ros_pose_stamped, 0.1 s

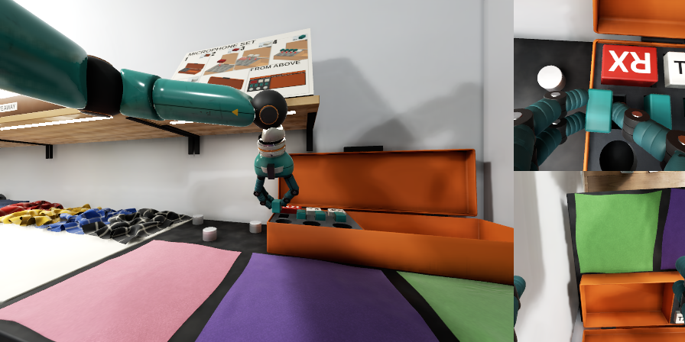R 394 -318 341, 0 0 -100, 0 100 0, 126, tips 0 -75 146, 12 74 147, -12 74 147. L 629 89 106, 55 1 -83, 0 -100 -1, 17, tips 0 17 145, 12 -17 147, -12 -17 147. Base. Head 15 0. Camera 178 23 185, 97 26 0, 26 -97 0
right_pose: {position: {x: 0.3943, y: -0.3184, z: 0.3413}, orientation: {x: -0.001, y: 1.000, z: -0.001, w: 0.000}}
right_gripper: {position: 0.1261}
right_thumb: {thumb_x: 0.0000, thumb_y: -0.0749, thumb_z: 0.1456}
right_index: {index_x: 0.0115, index_y: 0.0736, index_z: 0.1467}
right_middle: {middle_x: -0.0115, middle_y: 0.0736, middle_z: 0.1467}
left_pose: {position: {x: 0.6286, y: 0.0892, z: 0.1057}, orientation: {x: -0.958, y: 0.000, z: -0.287, w: 0.006}}
left_gripper: {position: 0.0172}
left_thumb: {thumb_x: 0.0000, thumb_y: 0.0172, thumb_z: 0.1453}
left_index: {index_x: 0.0115, index_y: -0.0169, index_z: 0.1467}
left_middle: {middle_x: -0.0115, middle_y: -0.0173, middle_z: 0.1465}
base: {forward: 0.0000, left: 0.0000, turn_left: 0.000}
head: {pan: 0.262, tilt: 0.000}

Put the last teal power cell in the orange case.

right_pose: {position: {x: 0.3944, y: -0.3182, z: 0.3412}, orientation: {x: -0.001, y: 1.000, z: -0.001, w: 0.000}}
left_pose: {position: {x: 0.6310, y: 0.0725, z: 0.1022}, orientation: {x: -0.959, y: -0.006, z: -0.283, w: 0.007}}
left_gripper: {position: 0.0025}
left_thumb: {thumb_x: 0.0000, thumb_y: 0.0065, thumb_z: 0.1411}
left_index: {index_x: 0.0115, index_y: -0.0078, index_z: 0.1438}
left_middle: {middle_x: -0.0115, middle_y: -0.0089, middle_z: 0.1437}
base: {forward: 0.0002, left: 0.0000, turn_left: 0.000}
head: {pan: 0.264, tilt: 0.002}
